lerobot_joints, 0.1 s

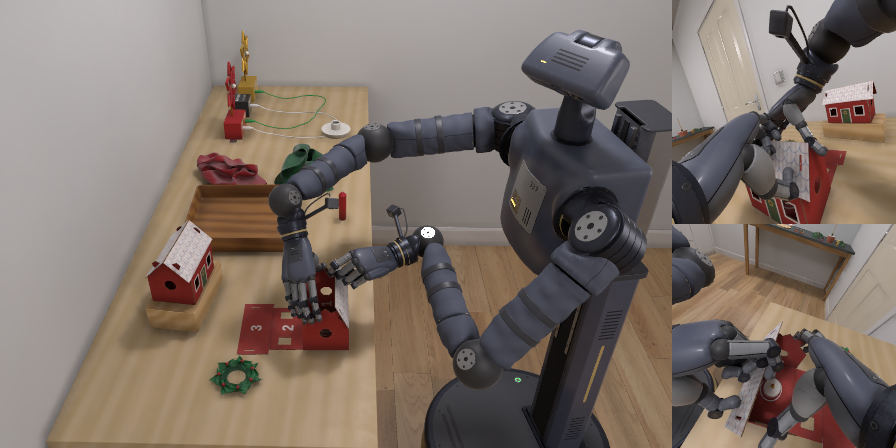R joints 81 16 -85 60 116 -70 -31, 562 18 98, -38 3 -93, 23 97 -6, 96, tips 14 -34 108, 21 128 108, 4 129 109, -12 124 110, -29 119 90. L joints 42 11 -77 111 -38 -104 100, 529 -9 117, 73 -7 -68, -62 -49 -62, 28, tips 16 -16 107, 16 -76 107, 6 -44 75, -10 -40 66, -21 -39 60. Torso joints 644. Base. Camera 679 1046 1022, -12 -81 -58, -99 15 -1
{"right_j1.pos": 80.5, "right_j2.pos": 15.8, "right_j3.pos": -84.5, "right_j4.pos": 60.4, "right_j5.pos": 116.4, "right_j6.pos": -70.2, "right_j7.pos": -31.3, "right_grip.pos": 100, "right_thumb_x.pos": 13.7, "right_thumb_y.pos": -33.9, "right_thumb_z.pos": 108.3, "right_index_x.pos": 21.3, "right_index_y.pos": 128.2, "right_index_z.pos": 108.3, "right_middle_x.pos": 3.8, "right_middle_y.pos": 128.5, "right_middle_z.pos": 109.5, "right_ring_x.pos": -12.4, "right_ring_y.pos": 124.0, "right_ring_z.pos": 110.1, "right_little_x.pos": -29.1, "right_little_y.pos": 119.4, "right_little_z.pos": 89.9, "left_j1.pos": 42.1, "left_j2.pos": 10.9, "left_j3.pos": -76.9, "left_j4.pos": 111.4, "left_j5.pos": -38.3, "left_j6.pos": -104.1, "left_j7.pos": 99.9, "left_grip.pos": 29, "left_thumb_x.pos": 15.8, "left_thumb_y.pos": -16.3, "left_thumb_z.pos": 106.7, "left_index_x.pos": 16.2, "left_index_y.pos": -75.7, "left_index_z.pos": 107.3, "left_middle_x.pos": 6.0, "left_middle_y.pos": -43.5, "left_middle_z.pos": 74.7, "left_ring_x.pos": -9.7, "left_ring_y.pos": -40.0, "left_ring_z.pos": 65.8, "left_little_x.pos": -21.5, "left_little_y.pos": -39.1, "left_little_z.pos": 60.1, "t1.pos": 644.3, "forward.pos": 0.0, "left.pos": 0.0, "turn_left.pos": 0.0}

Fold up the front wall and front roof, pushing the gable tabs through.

{"right_j1.pos": 80.5, "right_j2.pos": 15.9, "right_j3.pos": -84.7, "right_j4.pos": 60.7, "right_j5.pos": 116.2, "right_j6.pos": -69.9, "right_j7.pos": -30.8, "right_grip.pos": 100, "right_thumb_x.pos": 16.1, "right_thumb_y.pos": -32.7, "right_thumb_z.pos": 109.1, "right_index_x.pos": 20.5, "right_index_y.pos": 126.1, "right_index_z.pos": 109.7, "right_middle_x.pos": 3.8, "right_middle_y.pos": 128.5, "right_middle_z.pos": 109.2, "right_ring_x.pos": -12.5, "right_ring_y.pos": 124.0, "right_ring_z.pos": 110.1, "right_little_x.pos": -29.1, "right_little_y.pos": 119.4, "right_little_z.pos": 89.9, "left_j1.pos": 43.0, "left_j2.pos": 11.0, "left_j3.pos": -75.5, "left_j4.pos": 111.2, "left_j5.pos": -37.3, "left_j6.pos": -103.5, "left_j7.pos": 99.1, "left_grip.pos": 29, "left_thumb_x.pos": 17.5, "left_thumb_y.pos": -16.6, "left_thumb_z.pos": 106.6, "left_index_x.pos": 15.9, "left_index_y.pos": -76.2, "left_index_z.pos": 107.4, "left_middle_x.pos": 6.0, "left_middle_y.pos": -43.6, "left_middle_z.pos": 74.8, "left_ring_x.pos": -9.8, "left_ring_y.pos": -40.0, "left_ring_z.pos": 66.0, "left_little_x.pos": -21.3, "left_little_y.pos": -39.1, "left_little_z.pos": 59.6, "t1.pos": 644.2, "forward.pos": 0.0, "left.pos": 0.0, "turn_left.pos": 0.0}
